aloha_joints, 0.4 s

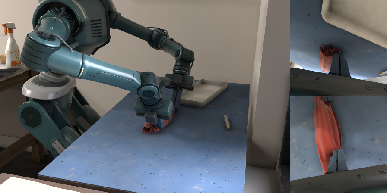R joints 67 79 -90 107 -67 50 -66, 398 -292 23, 12 56 -82, 98 -21 0, 2. L joints 65 15 -82 83 89 -59 -40, 438 -100 22, -12 -57 -81, 98 -19 -1, 2. Torso joints 318. Base. Camera 502 -1342 475, -13 94 -32, 99 15 1
[1.142, 0.257, -1.436, 1.449, 1.553, -1.038, -0.706, 0.02, 1.163, 1.386, -1.571, 1.867, -1.174, 0.869, -1.156, 0.02, 0.318, 0.000, 0.000, 0.000]

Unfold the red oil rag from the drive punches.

[1.177, 0.274, -1.415, 1.507, 1.561, -1.073, -0.653, 0.00, 1.196, 1.431, -1.539, 1.928, -1.179, 0.918, -1.108, 0.00, 0.318, 0.000, 0.000, 0.000]
